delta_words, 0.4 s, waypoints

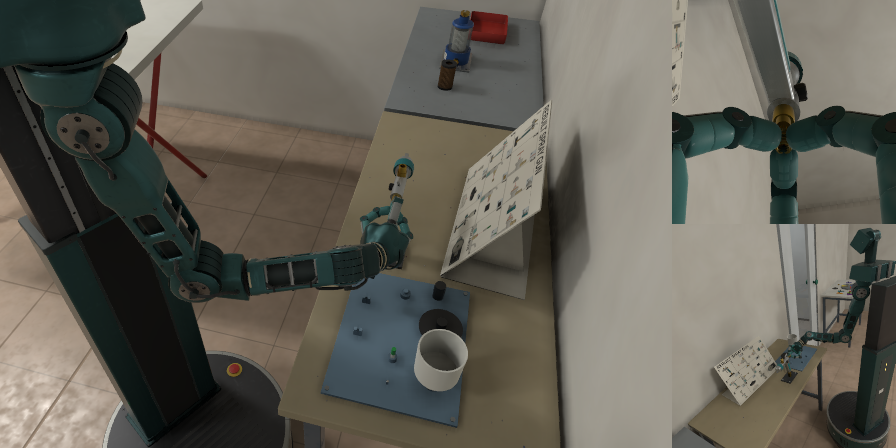R 140 767 830, 25 0 97, -72 -67 19, 6, tips 0 -11 136, 10 6 135, -10 6 136. Base. Camera 1735, 1 70 71, 100 -2 0

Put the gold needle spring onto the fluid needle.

R right 2 away 7 close 6t500503498i497497498m504496497 B500500500
